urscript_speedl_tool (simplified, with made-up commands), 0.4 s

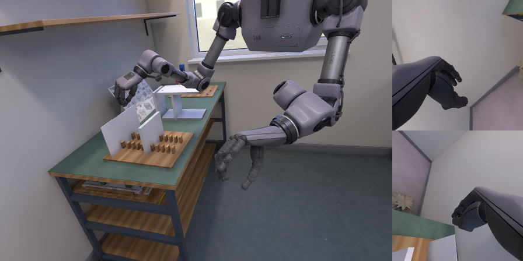R -348 303 884, -43 90 1, -59 -27 -76, 0, tips 14 42 123, 21 52 125, 5 50 125, -11 51 122, -29 53 110. L 45 317 361, -47 71 -53, 88 45 -17, 37, tips 15 -17 125, 22 -69 126, 5 -68 125, -13 -68 121, -37 -88 109. Base. Camera 1417, -5 47 88, 99 11 0

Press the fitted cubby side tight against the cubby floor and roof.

right: speedl(in_tool([0.000, 0.000, 0.000, 0.00, 0.00, 0.00]), a=5)
right: rq_move(255)
right: set_thumb([0.000, 0.000, 0.000])
right: set_index([0.000, 0.000, 0.000])
right: set_middle([0.000, 0.000, 0.000])
right: set_ring([0.000, 0.000, 0.000])
right: set_little([0.000, 0.000, 0.000])
left: speedl(in_tool([0.000, 0.000, 0.000, 0.00, 0.00, 0.00]), a=5)
left: rq_move(203)
left: set_thumb([0.000, -0.018, 0.000])
left: set_index([-0.002, 0.021, 0.000])
left: set_middle([0.000, 0.015, 0.000])
left: set_ring([0.001, 0.015, 0.000])
left: set_little([0.000, 0.000, 0.000])
set_base([0.001, 0.000, -0.004])
